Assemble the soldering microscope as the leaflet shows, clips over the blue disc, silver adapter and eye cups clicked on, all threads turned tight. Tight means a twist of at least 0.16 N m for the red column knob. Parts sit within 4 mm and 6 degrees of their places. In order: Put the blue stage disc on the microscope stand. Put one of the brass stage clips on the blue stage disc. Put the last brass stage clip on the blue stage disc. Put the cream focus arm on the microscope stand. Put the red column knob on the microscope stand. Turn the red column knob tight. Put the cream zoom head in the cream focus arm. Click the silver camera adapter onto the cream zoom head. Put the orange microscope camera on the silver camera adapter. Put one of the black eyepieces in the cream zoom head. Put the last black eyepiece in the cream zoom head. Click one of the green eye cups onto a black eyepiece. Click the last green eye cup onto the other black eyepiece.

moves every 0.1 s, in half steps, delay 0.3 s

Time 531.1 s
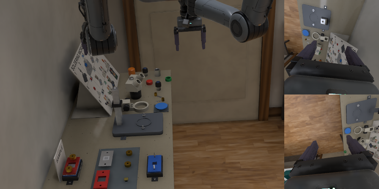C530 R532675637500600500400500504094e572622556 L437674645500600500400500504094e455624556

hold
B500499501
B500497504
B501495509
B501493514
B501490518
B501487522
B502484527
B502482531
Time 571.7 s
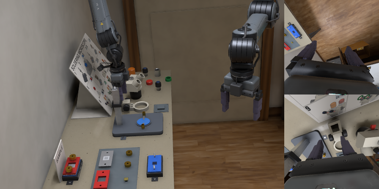C530 R452739662502600499515501599057e435601692 L560684523500600500580500440094e595634607

R495500504502498501500e502504508
Re501502503
hold
hold
R501524498
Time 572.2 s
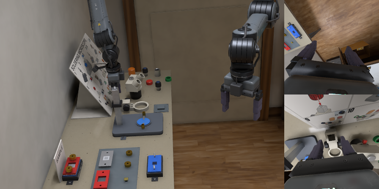C530 R447741667500600500503500600057e435601695 L560684524500600500580500440094e595634607

R501548498498502499500
R504552500
R499542502
R498530499
R501520498
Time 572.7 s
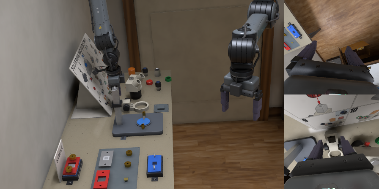C530 R447744667500600500503500600057e438606693 L560684524500600500580500440094e595634607

R500512500
R498506499
R500502500
hold
hold
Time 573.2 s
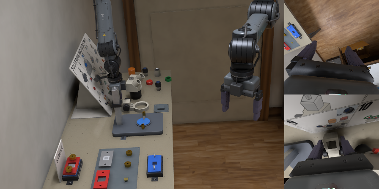C530 R447754667501600500504500600057e445612690 L561684523500600500580500440094e595634607

hold
R499500502500500500460
R500500500500500500460
R500500500500500500460
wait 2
R500500500500500500460
R500500500500500500490
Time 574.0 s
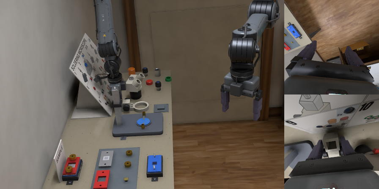C530 R447754667501600499504500600056e445612690 L560684523500600500580500440094e595634607

R500500500500500500490
R498478499500500500490
R499438497
R499406490e435426523
R499396481
R503400474
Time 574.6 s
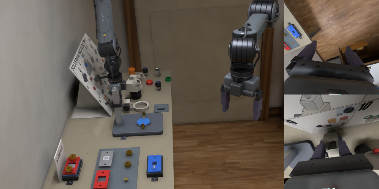C530 R447753667500600500504500600042e443611691 L561684523500600500580500440094e595634607

R503402474
R503404474
R502404471
R503408463
R504416447e485458482
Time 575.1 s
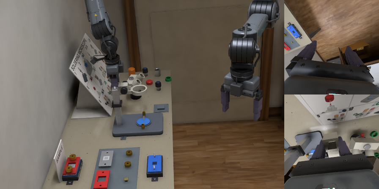C530 R447726662500600500504500600042e429592698 L561684523500600500580500440094e595634607

R506428435e491470463
R507440422
R508460420
R507482422
R507498433
